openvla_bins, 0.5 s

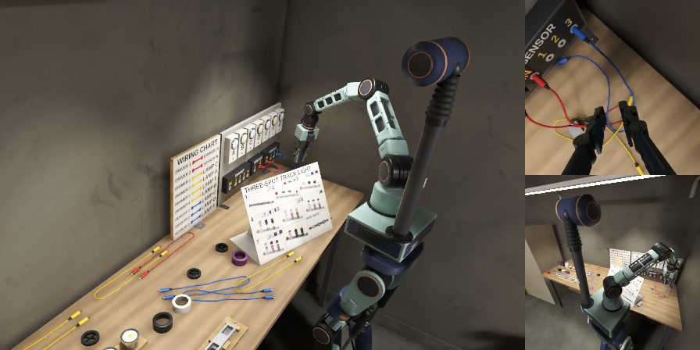R 185 -87 2067, -18 79 59, 88 -14 45, 25. Base. Camera 1036, 10 -87 -48

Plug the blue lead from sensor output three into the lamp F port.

107 151 161 130 163 151 46 128 128 128
